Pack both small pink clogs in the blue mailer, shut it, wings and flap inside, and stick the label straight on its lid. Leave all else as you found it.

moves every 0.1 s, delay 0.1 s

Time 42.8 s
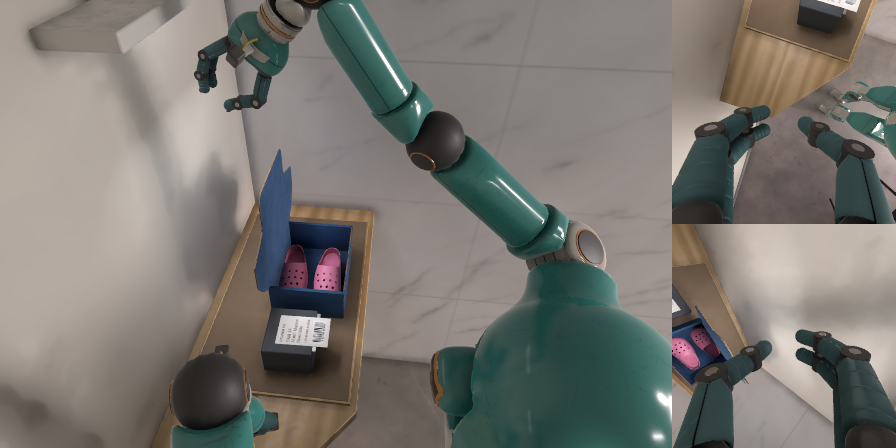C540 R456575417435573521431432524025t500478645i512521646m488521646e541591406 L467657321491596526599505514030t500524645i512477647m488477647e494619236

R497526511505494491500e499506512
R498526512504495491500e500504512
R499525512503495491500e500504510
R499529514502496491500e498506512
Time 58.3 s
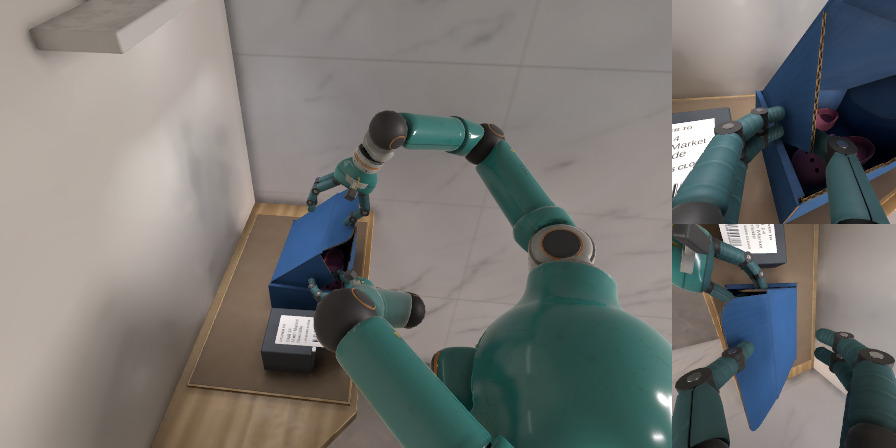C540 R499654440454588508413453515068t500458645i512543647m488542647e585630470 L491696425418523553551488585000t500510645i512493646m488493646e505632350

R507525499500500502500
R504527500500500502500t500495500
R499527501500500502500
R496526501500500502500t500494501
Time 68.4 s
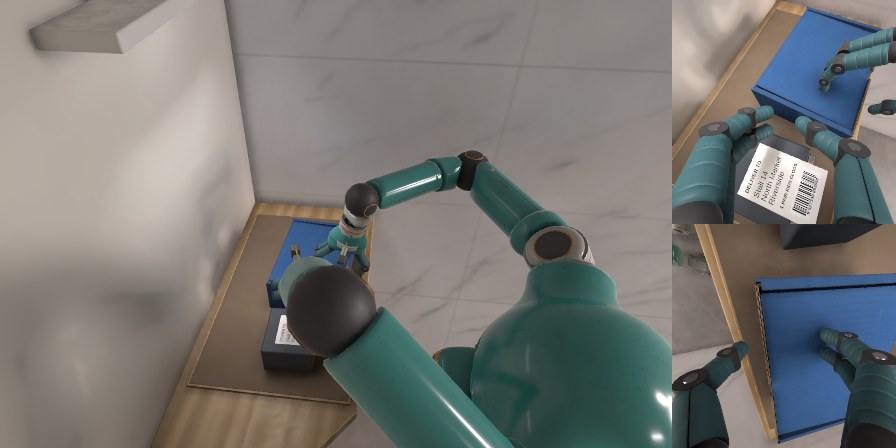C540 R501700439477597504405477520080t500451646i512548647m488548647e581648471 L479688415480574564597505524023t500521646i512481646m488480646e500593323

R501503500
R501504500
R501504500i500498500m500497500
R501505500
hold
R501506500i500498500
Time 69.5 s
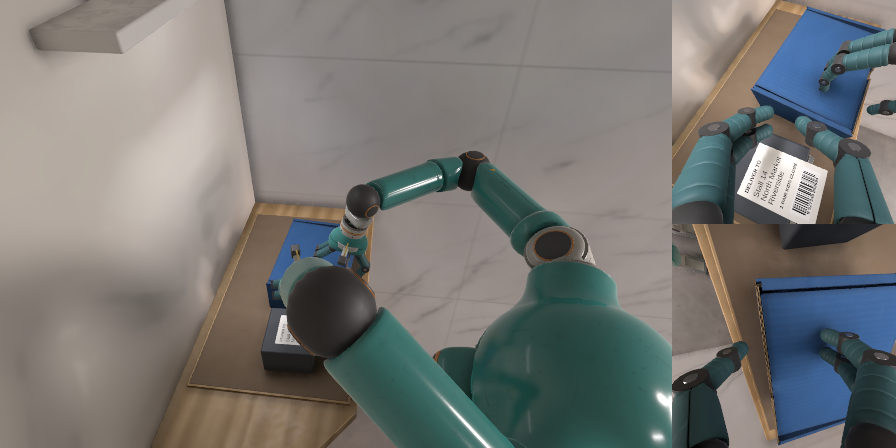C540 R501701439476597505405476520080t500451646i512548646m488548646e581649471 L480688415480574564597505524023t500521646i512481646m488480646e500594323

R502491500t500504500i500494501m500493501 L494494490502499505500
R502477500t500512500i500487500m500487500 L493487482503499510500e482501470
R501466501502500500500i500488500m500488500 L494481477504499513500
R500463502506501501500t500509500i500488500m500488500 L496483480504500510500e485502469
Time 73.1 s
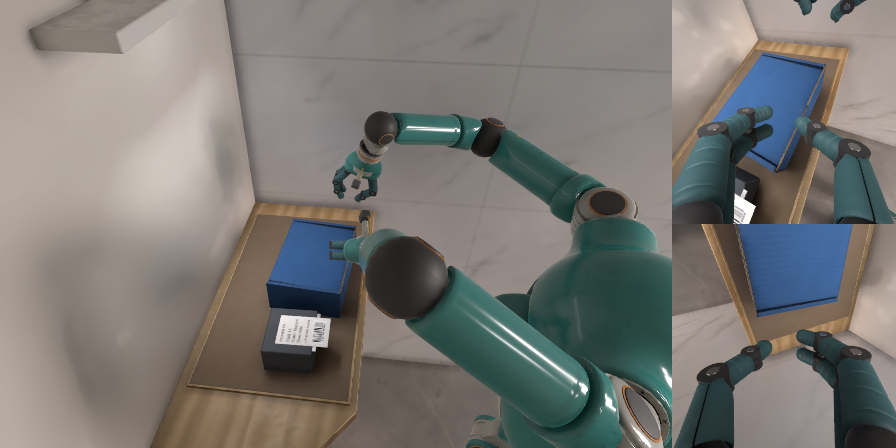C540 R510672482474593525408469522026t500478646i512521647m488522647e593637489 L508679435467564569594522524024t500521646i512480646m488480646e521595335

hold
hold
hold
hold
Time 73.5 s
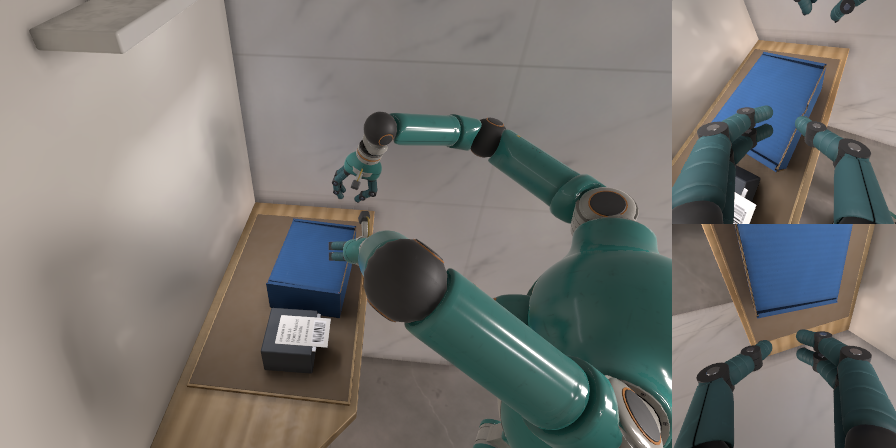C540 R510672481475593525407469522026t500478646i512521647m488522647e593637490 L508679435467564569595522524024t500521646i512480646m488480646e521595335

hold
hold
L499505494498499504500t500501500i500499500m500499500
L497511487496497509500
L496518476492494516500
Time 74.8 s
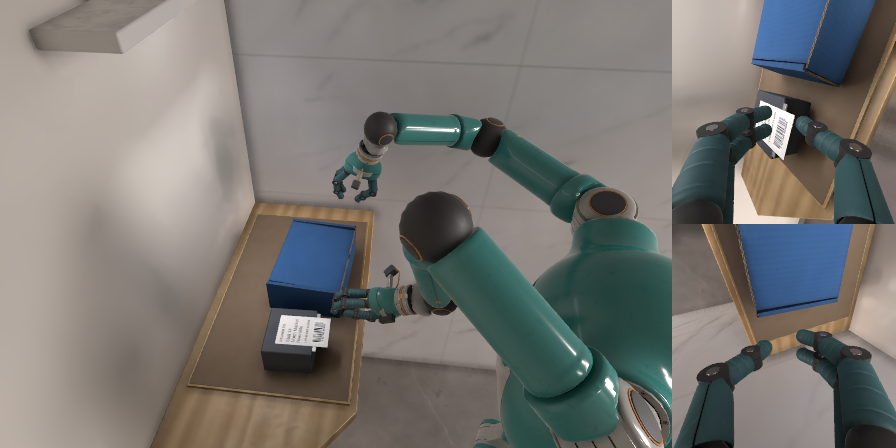C540 R510672481475593525407469522026t500478646i512521647m488522647e593637490 L506697403421555526559580509026t500522646i512479646m488479646e535596361

L504513487487495501500
L502507494493497500500e506503508
Le503500503
hold
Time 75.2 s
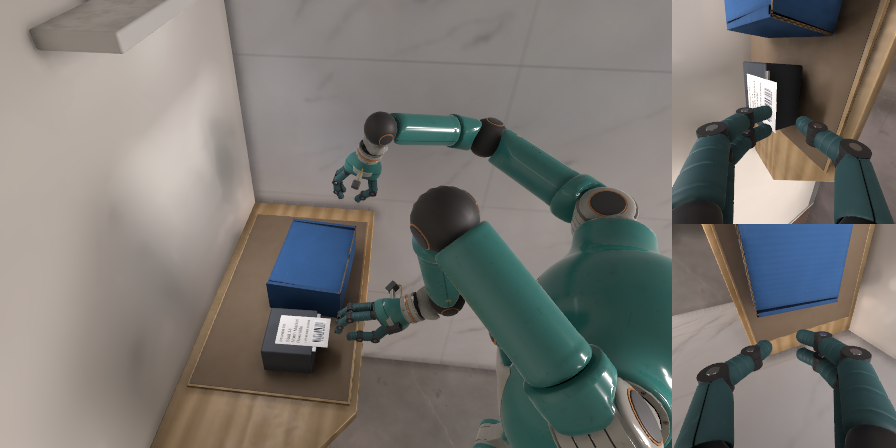C540 R510672481475593525407469522026t500478646i512521647m488522647e593637490 L508703396418557507557582495026t500522646i512479646m488479646e539600368

hold
L496501500
L491503500
L485504500
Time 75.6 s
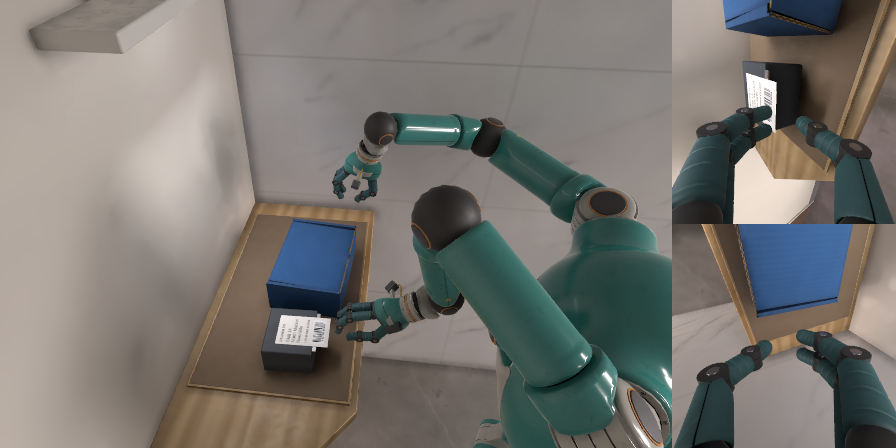C540 R510672481474593525407469522026t500478646i512521647m488522647e593637490 L507703396418557507557582495026t500522646i512479646m488479646e538600368

L482504500e485506491
L482505500e479510487
L484505500e478511486
L488502501e483509488
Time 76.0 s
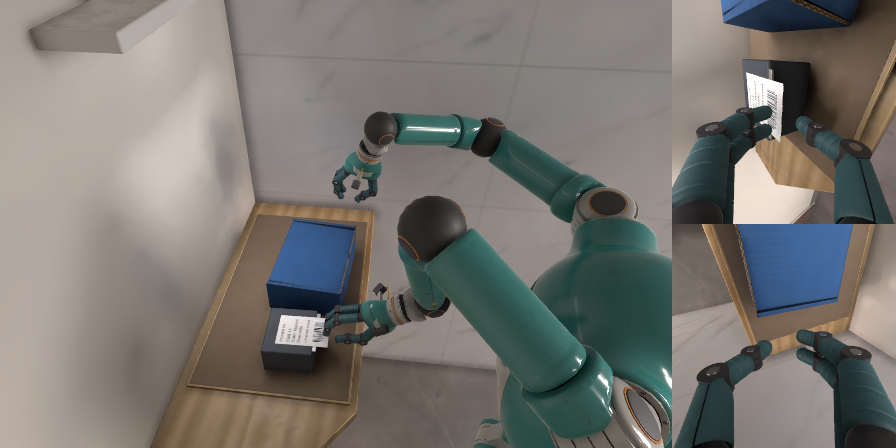C540 R510672481474593525407469522026t500478646i512521647m488522647e594637490 L499705396418557507557582495026t500522646i512479646m488479646e531604363

L492502501e487507491
L496500501
hold
hold
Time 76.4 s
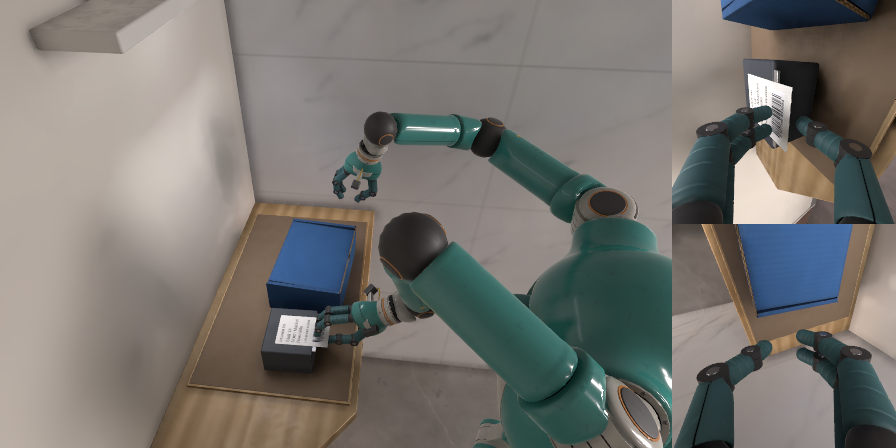C540 R510672481475593525407469522026t500478646i512521647m488522647e593637490 L497706396418557507557582495026t500522646i512479646m488479646e527606361

Lt500495500i500503500m500504500
Li500504500m500505500
Lt500495500i500504500
Lt500495500i500504500m500505500
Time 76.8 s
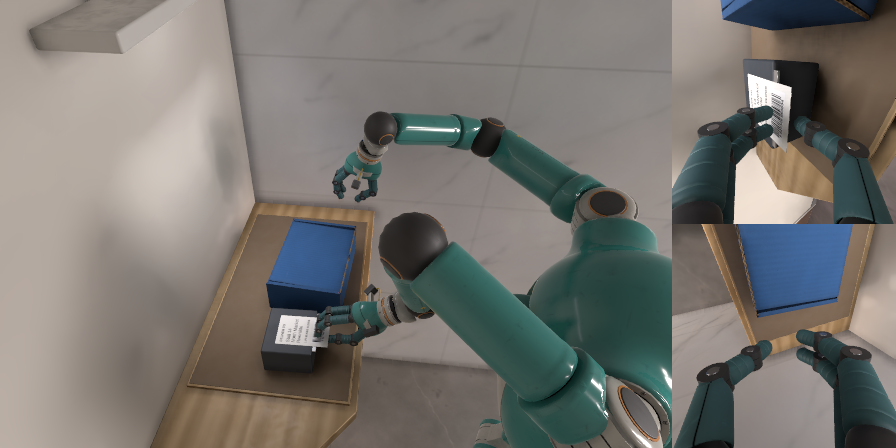C540 R510672481474593525407469522026t500478646i512521647m488522647e593637490 L497706396418557507557582495021t500519646i512481646m488481646e528606361

Lt500495500i500504500m500505500
Lt500495500i500504500m500505500
Lt500495500i500504500m500505500
Lt500495500i500504500m500505500
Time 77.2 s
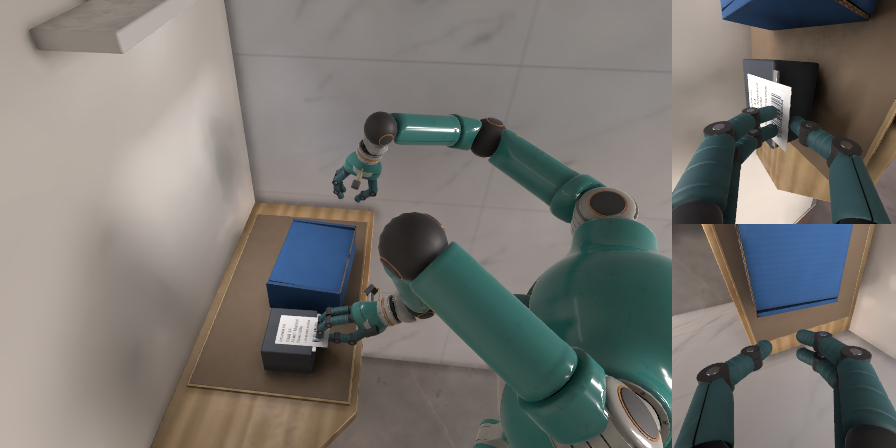C540 R510672481475593525407469522026t500478646i512521647m488522647e593637490 L497706396418557507557582495010t500513646i512485646m488487647e528606361

Lt500495500i500504500m500500499
Lt500495500i500504500m500499500
Lt500499499i500501500m500502499
Lt500495497i500504498m500507498
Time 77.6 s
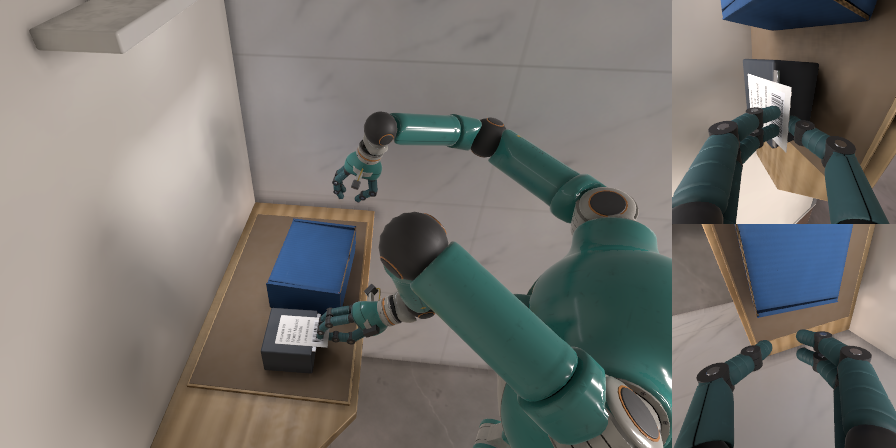C540 R510672481475593525407469522026t500478646i512521647m488522647e593637490 L497705396418557507557582495004t500508646i512488647m488487647e528606361

Lt500490495i500508497m500511497
Lt500488494i500510496m500511496
hold
Lm500511496
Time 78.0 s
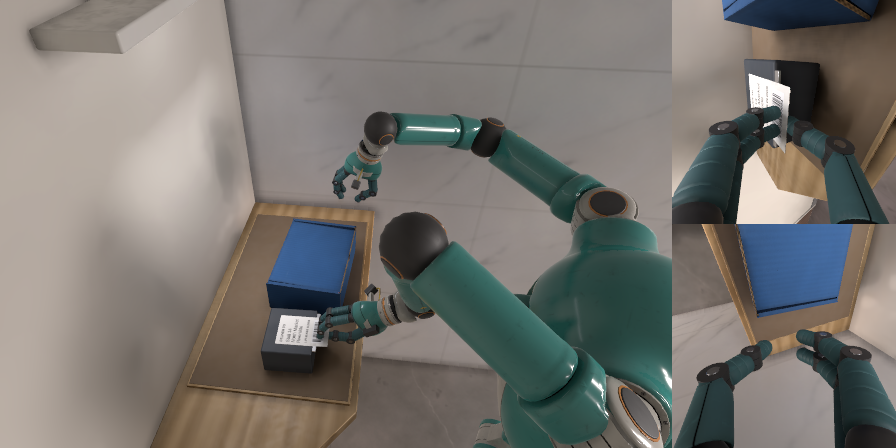C540 R510672481474593525407469522026t500478646i512521647m488522647e593637490 L497705396418557507557582495000t500506645i512489646m488489647e528606361

hold
hold
L500499500t500491496
L499496500
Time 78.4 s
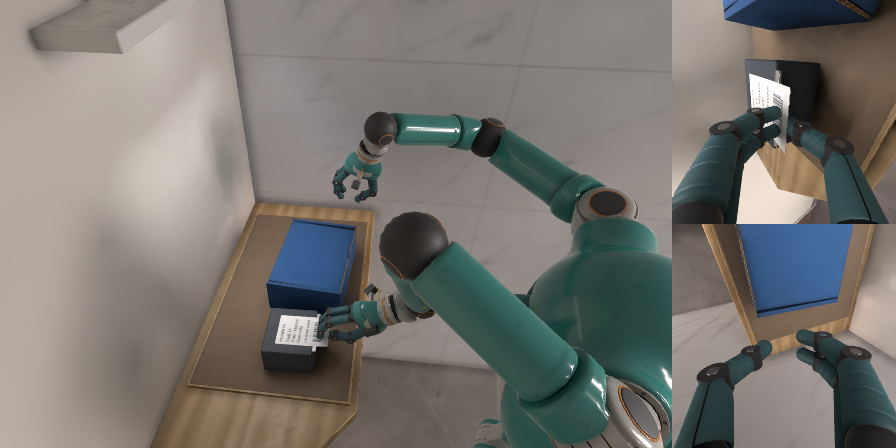C540 R510672481475593525407469522026t500478646i512521647m488522647e593637490 L497705396418557507556582495000t500506644i512489646m488489647e528606361

L497492500m500511496
L495488500t500492496
L494485501i500509496m500511495
L494483501
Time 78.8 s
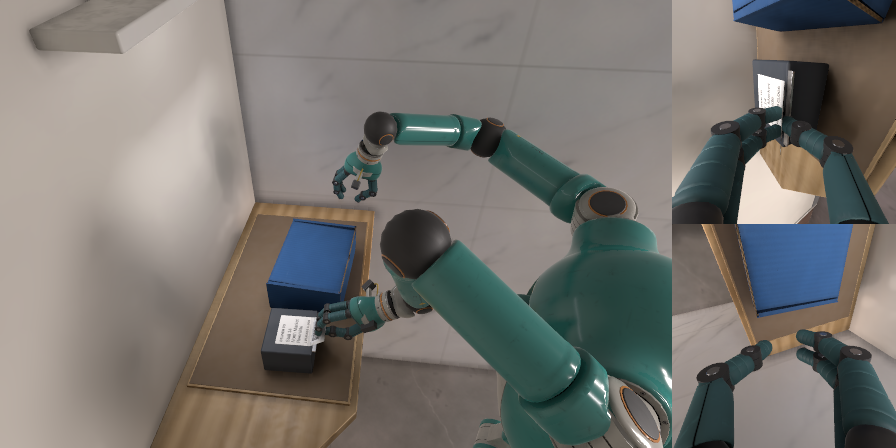C540 R510672481475593525407469522026t500478646i512521647m488522647e593637490 L495700396418557507557582495000t500504643i512491646m488492646e528602358

L493481501e496489484
L492480501e491492479
L491479501t500497499i500505498m500506497e494491481
L491478500
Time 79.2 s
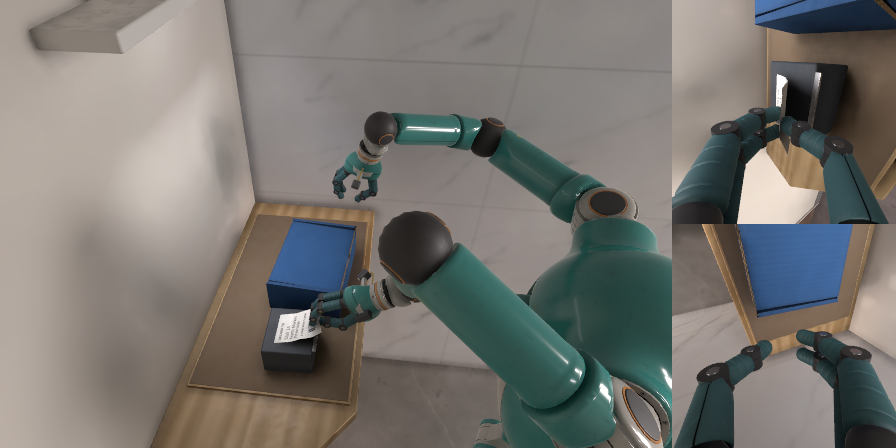C540 R510672481474593525407469522026t500478646i512521647m488522647e593637490 L491691397418557507557582495000t500504643i512491646m488492646e526597350

L493477501
L494476501
L495483500
L497489500
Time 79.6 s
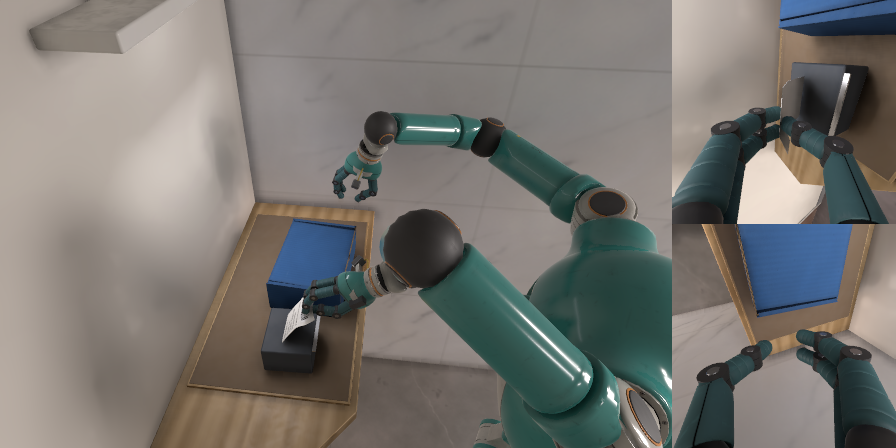C540 R510672481474593525407469522026t500478646i512521647m488522647e593637490 L489682397418557507557582495000t500504644i512491646m488492646e527592345

L499495500
hold
L500500500
hold
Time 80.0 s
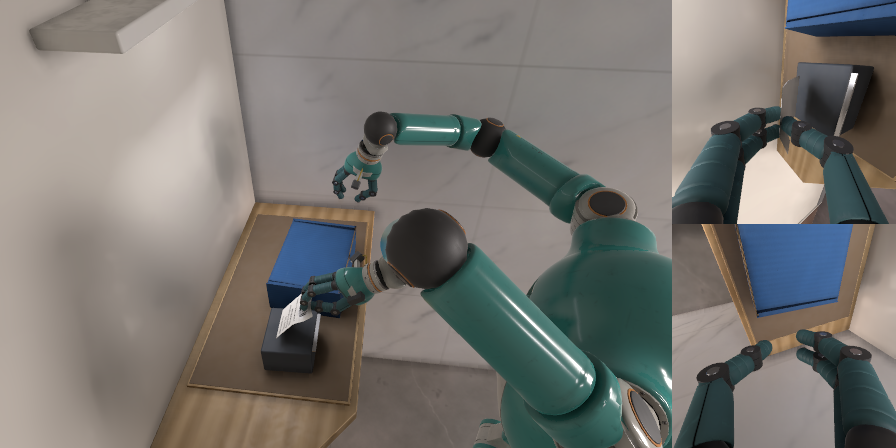C540 R510672481475593525407469522026t500478646i512521647m488522647e593637490 L488681397418557507557582495000t500504644i512491646m488492646e528591344

hold
hold
L499500500
hold
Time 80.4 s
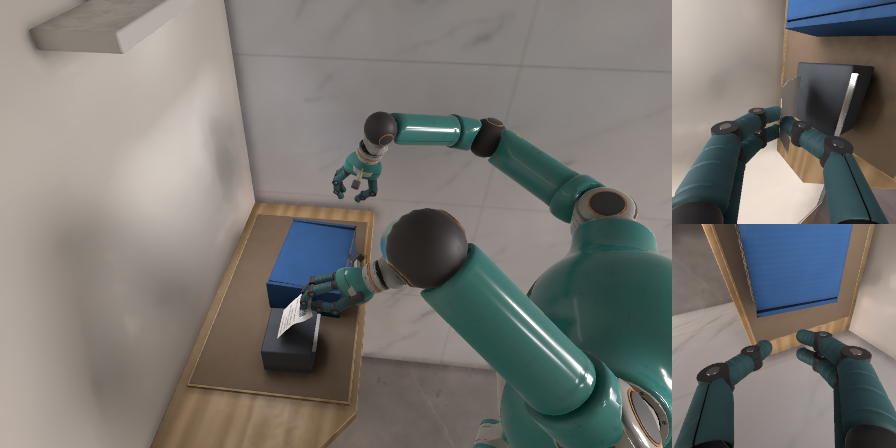C540 R510672481475593525407469522026t500478646i512521647m488522647e593637490 L488681397418557507557582495000t500504644i512491646m488492646e528591344

hold
hold
R499500501501495499500t500506500i500492500m500492500 L501491501500503500500t500497499m500507497
R498499502503488498500i500490500m500489500 L502481503499507500500
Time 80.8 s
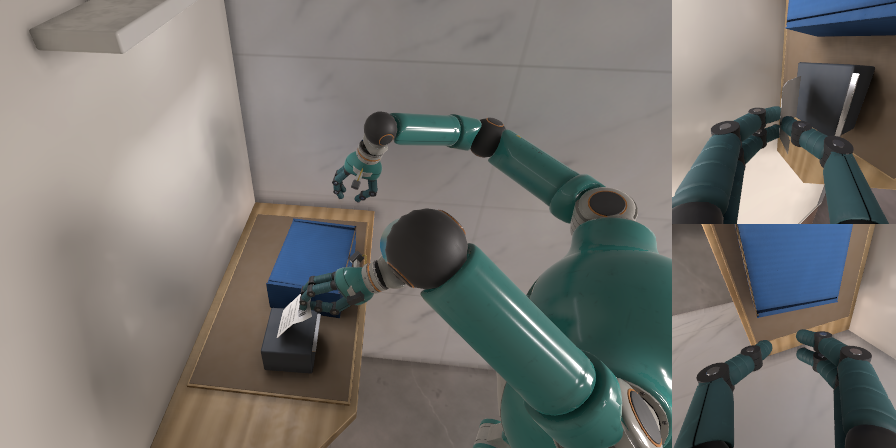C540 R510672481474593525407469519024t500479646i512520647m488520647e593637490 L488680397418557508557582494000t500504644i512491646m488492646e528590343

R497497502506480496500t500506500i500495500m500495500 L503470508498516501500e499487470
R497497503508472494500t500506500i500495500m500495500 L505463514496525502500e498486459
R495497503508467493500t500504499i500497499m500498499 L508464521496532502500e499488457
R495499505509466492500t500503500i500497500m500497500 L511472529497535502500e492500461
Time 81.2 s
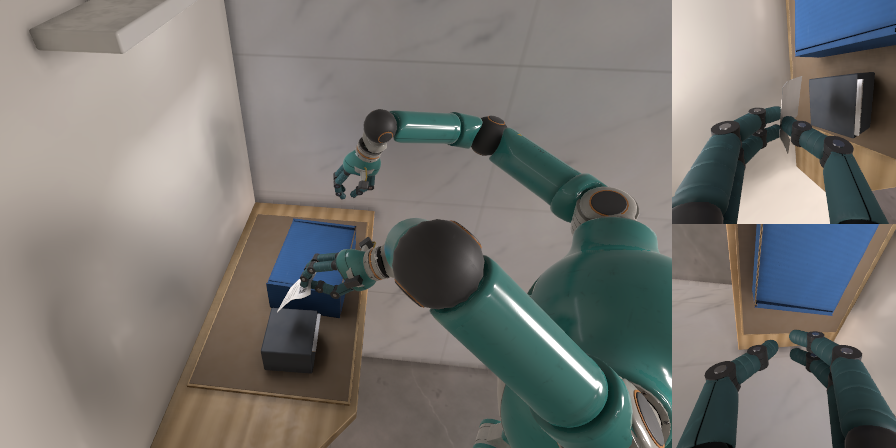C540 R508671483472593525405477479009t500487646i512513647m488513647e594635490 L491665404424557532549582472000t500505644i512491646m488492646e528584328

R495499505510465493500t500504498i500497499m500496499 L512481537498537503500i500506498m500508497e488508470
R495496505510465493500t500501500i500501500m500501500 L510487543498537503500t500495498i500507497m500509496
R496499505510465493500i500499500m500500501 L506494545498537502500t500494497i500508496m500510495
R495497504510465494500i500500501m500501501 L500496545499536501500t500493497
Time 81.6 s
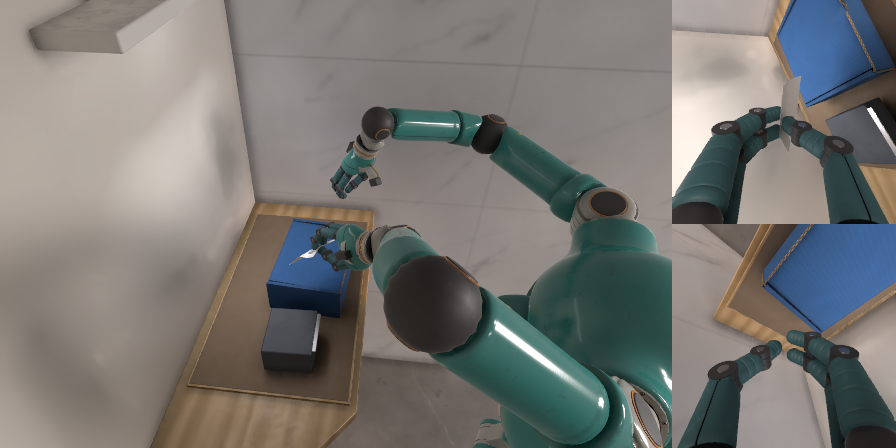C540 R507670485471593524423492437005t500489645i512511646m488511646e594635490 L495660420445556562528582450000t500505644i512491646m488492646e525586320

R495499503511465493500 L493502541499534499500i500508496m500511495
R494500503511465493500 L488507538499532499500
R494501504511464494500e501496500 L485510536500531499500
R495501504511464494500e502497500 L484516532500529498500t500495498i500506497m500509496e494524544
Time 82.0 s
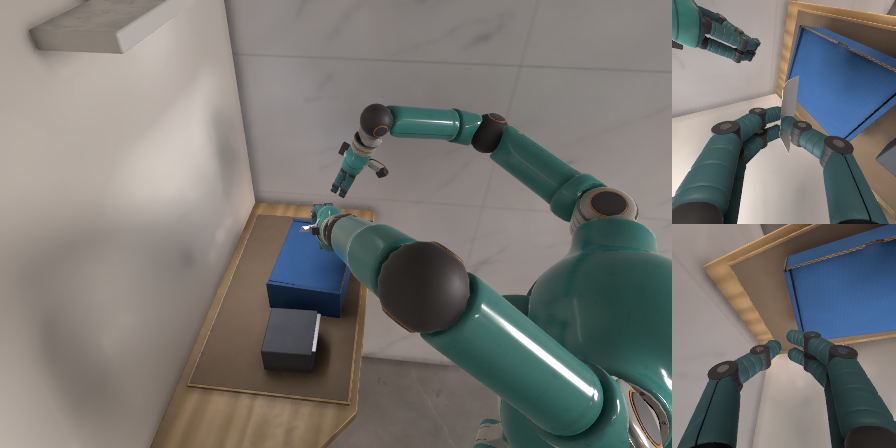C540 R504669486468592522464510407006t500488645i512511647m488512647e594634490 L493661437481558580501581442000t500505644i512492645m488493646e524589327

R494501503512465495500e501498500 L484521528500526497500t500496499i500505498m500507497e485539539
R493503501512465495500 L485524523500521497500m500508496
R493503501512465495500 L489519518500514498500
R493502501512465496500 L493511513501508499500
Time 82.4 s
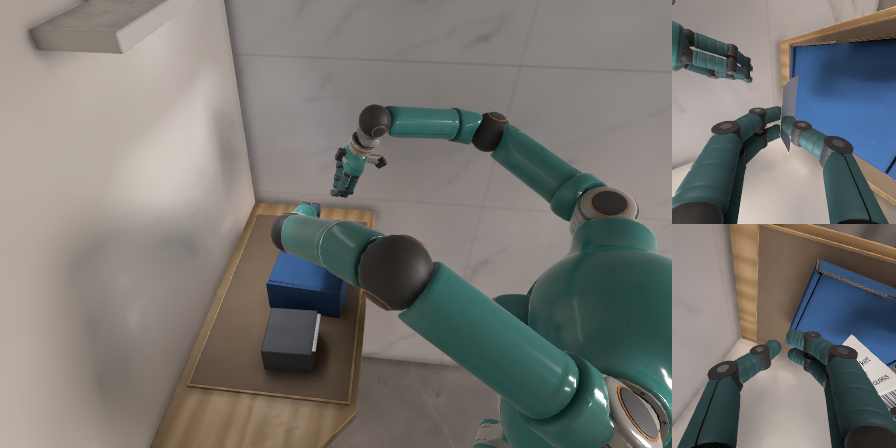C540 R501670487464591521517528405006t500488645i512511647m488512647e594633490 L487670449513558580484581444000t500505644i512492646m488493646e520602345

R492504499513465497500 L497505506
R491507497513465497500
R489508494513465498500
R487510491513466499500
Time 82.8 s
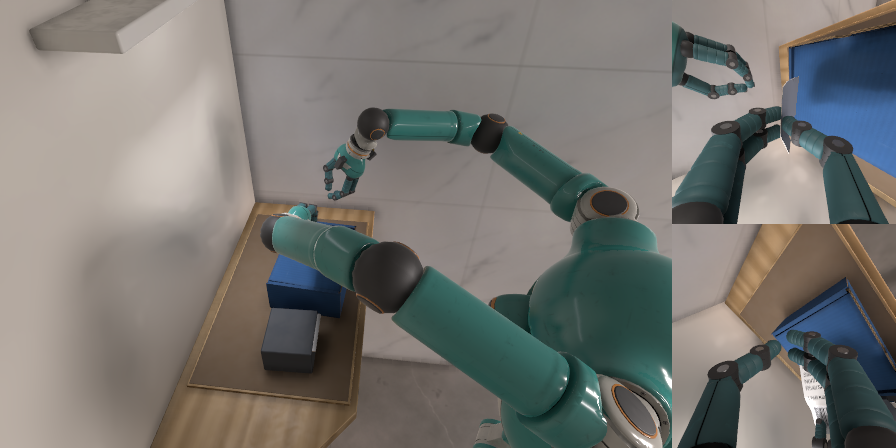C540 R498672486459589518562542433006t500488645i512511647m488512647e594634490 L485672451517557580482582445000t500505645i512492646m488493646e518610350

R485513487513468501500
R485514484511471502500e497506499
R488512486507479503500
R491508489504487503500
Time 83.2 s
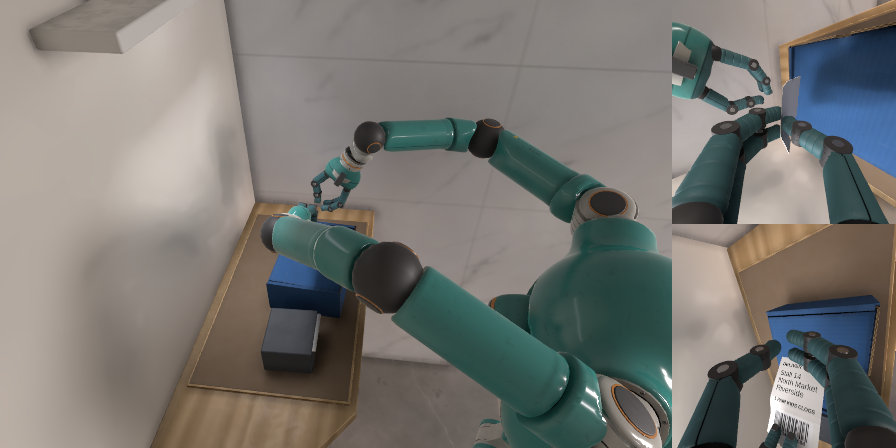C540 R491678481451586513582551475006t500488645i512511647m488512647e592637489 L485672451516557580482582446000t500505645i512492646m488493646e518610350

R496505494502494502500
hold
R500500500500500500500
hold
hold
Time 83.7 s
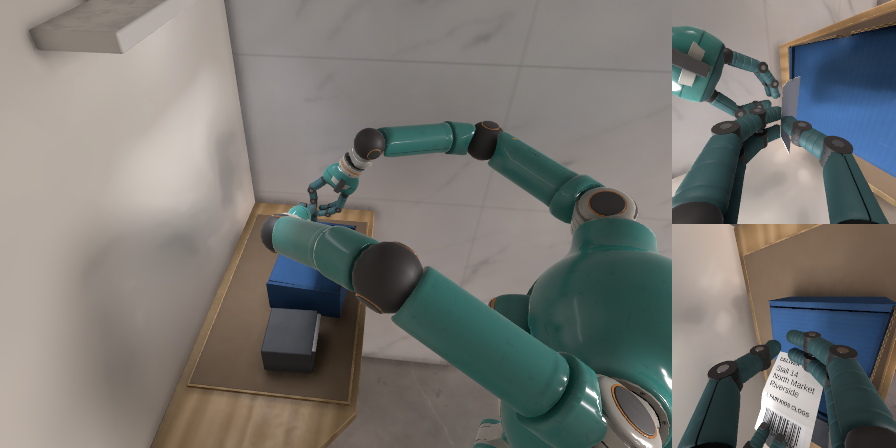C540 R489679478448585511583553483006t500488645i512511647m488512647e592639489 L485672451516557580482582446000t500505645i512492646m488493646e518609350

L501503500
R500500500 L502508500500500499500
R499503498 L503514499499499498500
R498508495 L504519498499498498500
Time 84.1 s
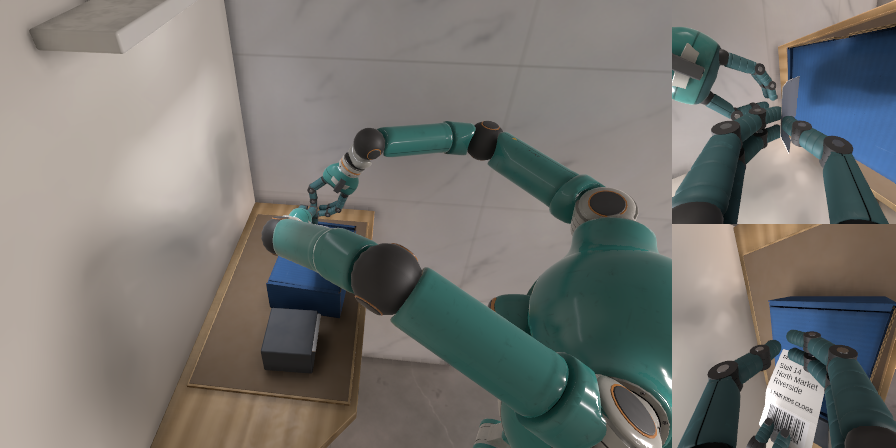C540 R489679478448585511583553483006t500488645i512511647m488512647e592639489 L486674451517557580483582445000t500505645i512492646m488493646e518610350

R497514490 L503521496
R496518487 L501523494499499499500
R496519485 L499523492499499500500
R496518484 L499522491498499501500
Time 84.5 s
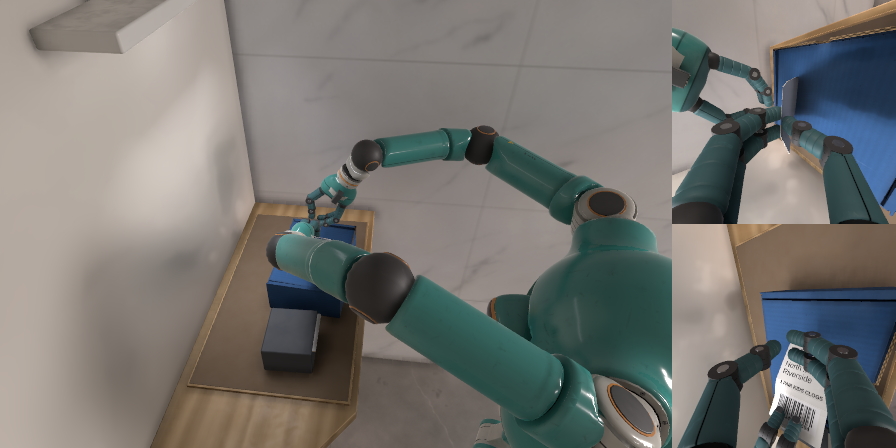C540 R488687473448585511583553483006t500488645i512511647m488512647e590642488 L487685449516558580486581444000t500505645i512492646m488493646e515615348

R496516485 L498521492497500500500
R497515486 L498519493497500500500
R498511490 L499516495
R499507494 L500510497499500501500
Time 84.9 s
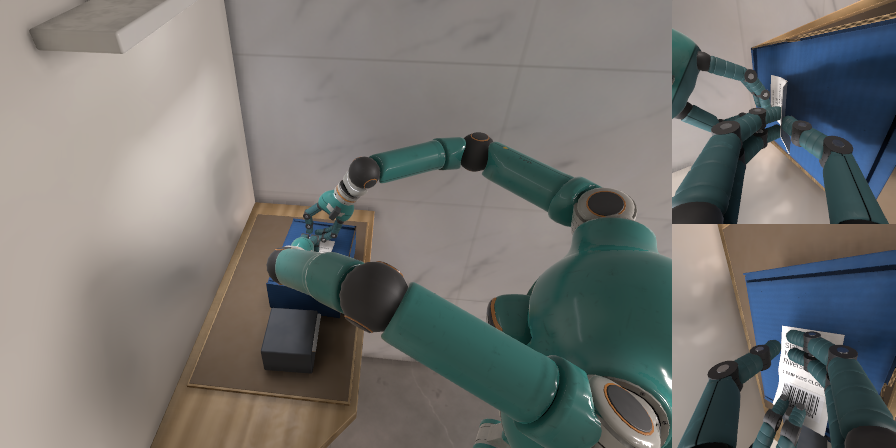C540 R486693467448585511583553483006t500488645i512511647m488512647e587646486 L486693446515561578485579441000t500505645i512492646m488493646e514618348

R500503497 L500505499
R500501499
hold
hold
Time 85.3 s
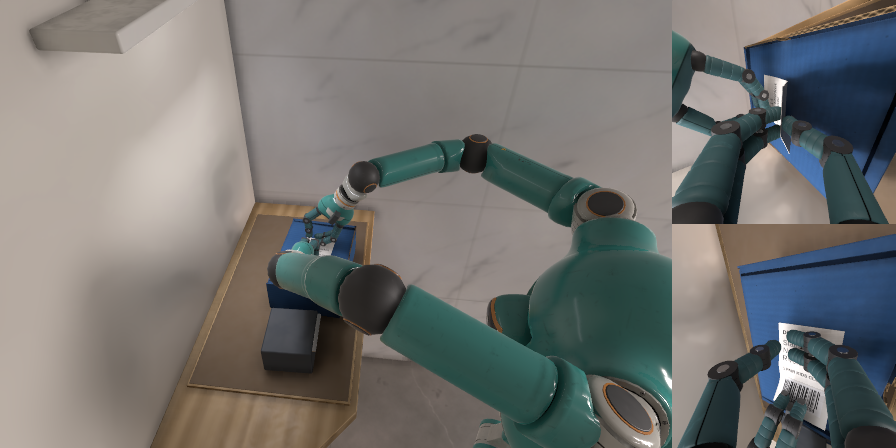C540 R486694466448585511583553483006t500488645i512511647m488512647e587646486 L486695445515561577485579440000t500505645i512492646m488493646e514618348

R502502500
R506508498
R506512498
R503511499
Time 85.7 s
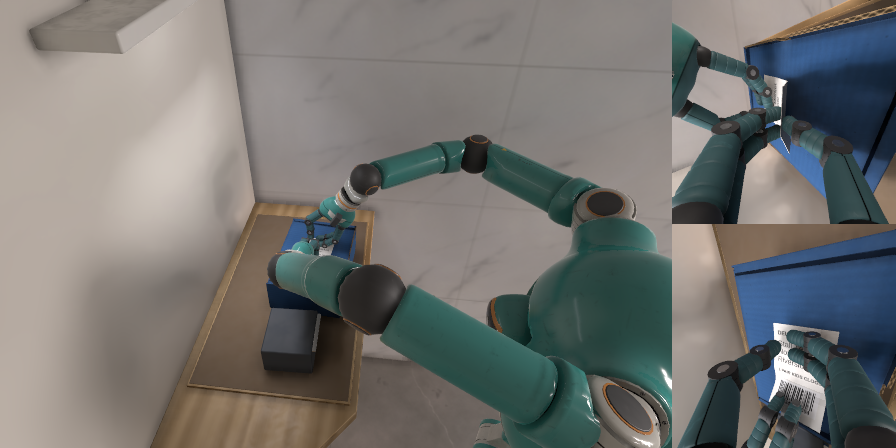C540 R488696466448585511583553483004t500488645i512510647m488509646e588647487 L486694445515561577485579440000t500505645i512492646m488493646e514618348

R501510500i500501500
hold
R499506501i500505501m500506502 Lt500495498
Ri500506502 Lt500494497i500507497m500509495
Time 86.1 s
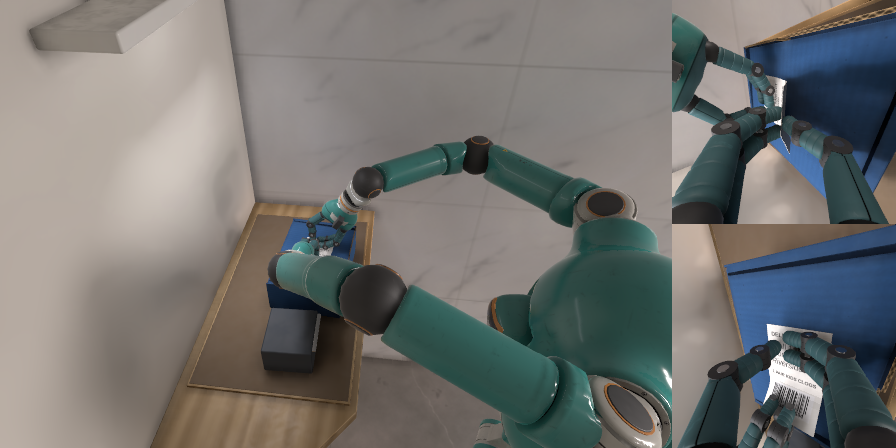C540 R488697466448584511583554483001t500488645i512507645m488506645e588648487 L486695445515561577485579440000t500505645i512492646m488493646e514619348

Ri500507503m500508503 Lt500495498i500506498m500508496
Ri500508503m500509503 Lt500494497i500507497m500509495
Rm500510504 Lt500493497m500510495
Ri500509503m500510504 Li500508496
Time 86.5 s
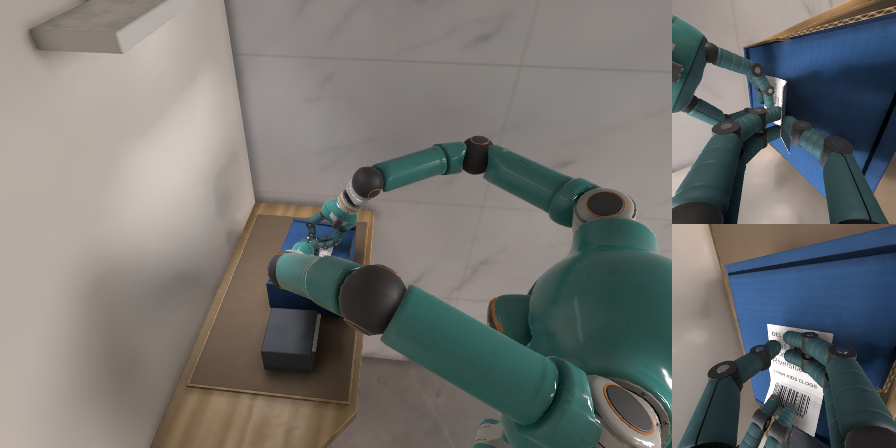C540 R488697466448584511583554483002t500488645i512508645m488507645e588648487 L486695445515561577485579440000t500505644i512492646m488493645e514619348

Ri500509504m500510504
Ri500509504m500511504 L500499502t500496499i500504499m500505498
Ri500510504 L501497504t500500499i500500501m500500501
Rm500512505 L501496505t500502500i500498500m500498500
R500507500i500510504 L501497505t500503500i500497500m500497500
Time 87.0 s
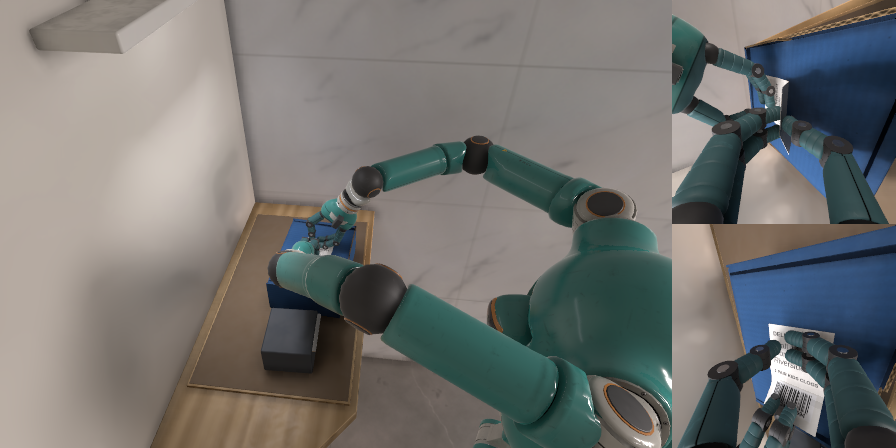C540 R488697466447584511583554483003t500488645i512509646m488508645e588648487 L487694446515561577485579440000t500505645i512491646m488492646e514618348

Ri500510504m500512505 L500498503t500504500i500496499m500496499
Ri500510504m500512504 Lt500508500i500495500m500494500
Ri500510504m500512504 L499499499t500509500i500497500m500496500
Ri500511503 Lt500509501i500498501m500497501
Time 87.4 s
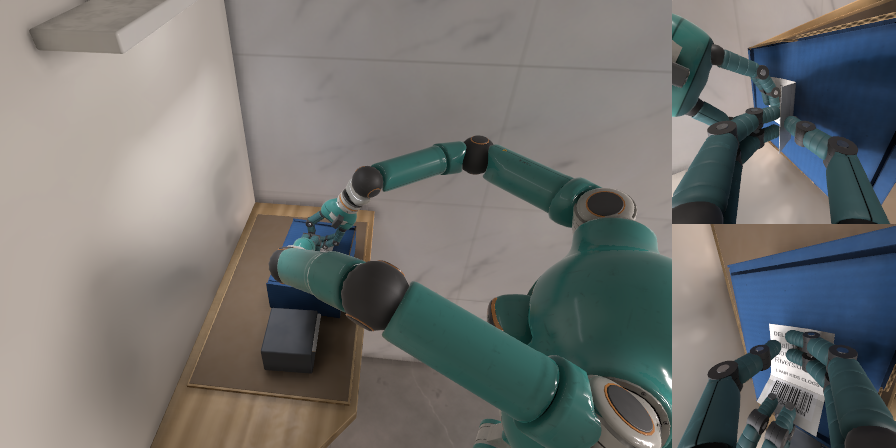C540 R488696466447584511582554483004t500488645i512510646m488510646e588647487 L487693447515561577485579440005t500510644i512488646m488489646e515618349

Rm500513504 Lt500507501
Lt500505501
Li500499500
Lt500501501
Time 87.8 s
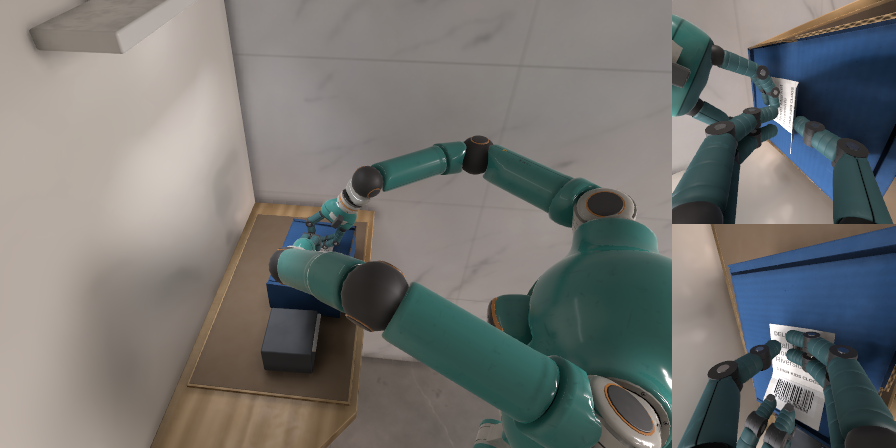C540 R488696466447584511582554483005t500488645i512510646m488510647e588647487 L487693447515561577485579440016t500519645i512486647m488486646e514618349

Rm500514503 Lt500499501
Ri500511503 L499500501
Lt500498500
Ri500511504 Lt500498500
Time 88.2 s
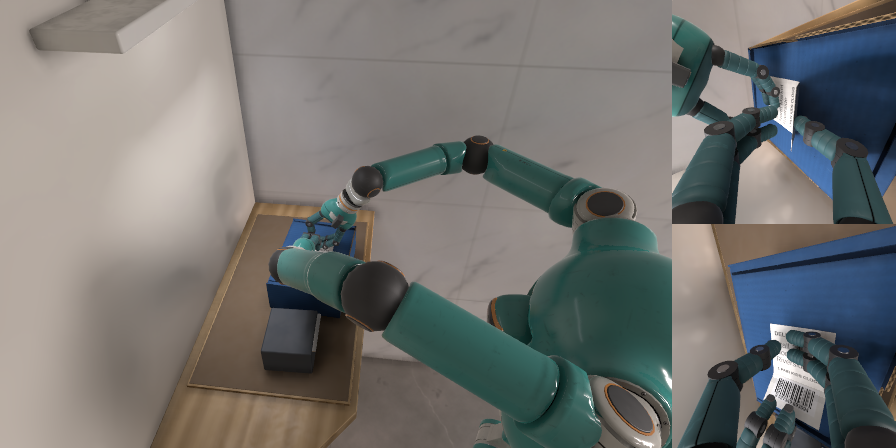C540 R488696466447584511582554483005t500488645i512511646m488511646e588647487 L487693447515561577485579440017t500519646i512485647m488485646e514618349

Rm500513504 Lt500498500
Ri500511504
Lt500498499
Lt500498499
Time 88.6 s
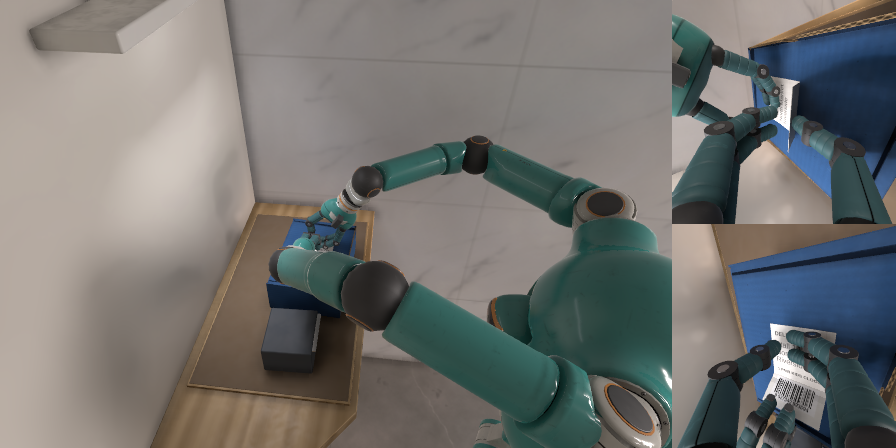C540 R488696466447584511582554483006t500488645i512511647m488511646e588647487 L487693447515561577485579440015t500517646i512485647m488485646e514618349

Rm500513504
Lt500498499
hold
hold
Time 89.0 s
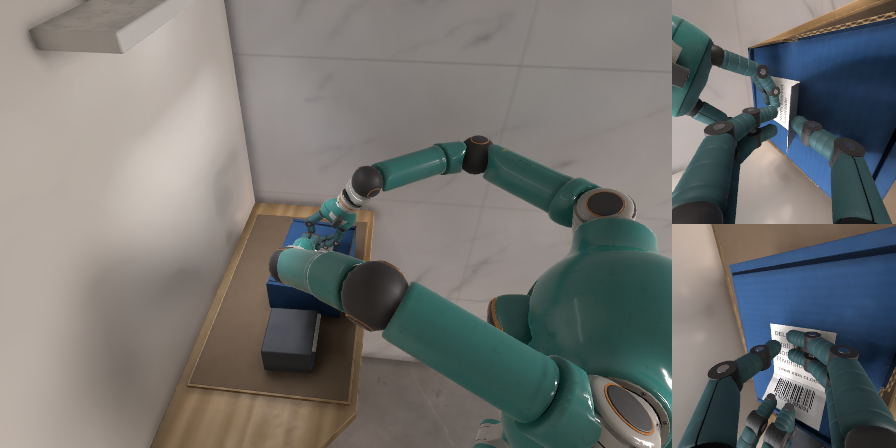C540 R488696466447584511582554483006t500488645i512511647m488511646e588647487 L487693447515561577485579440014t500517646i512485647m488485646e514618349

hold
hold
Lt500498499
Rm500512504
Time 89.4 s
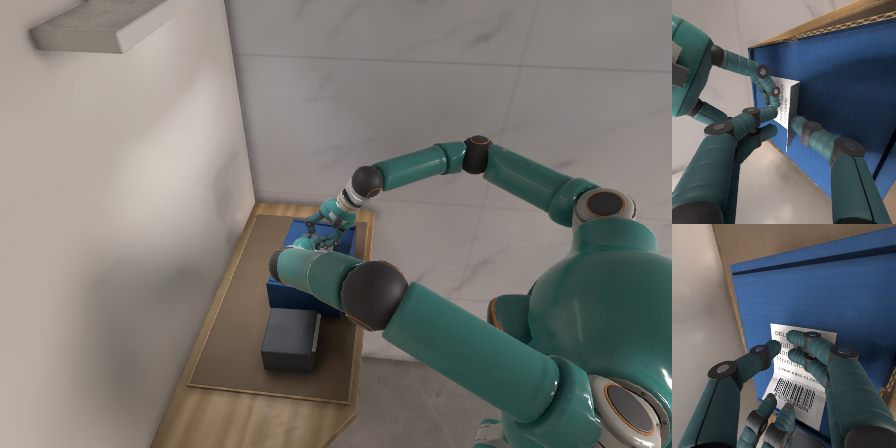C540 R488696466447584511582554483006t500488645i512511647m488511646e588647487 L487693447515561577485579440014t500516646i512485647m488485646e514618349

hold
hold
Rm500512504
Ri500511503 Lt500499500
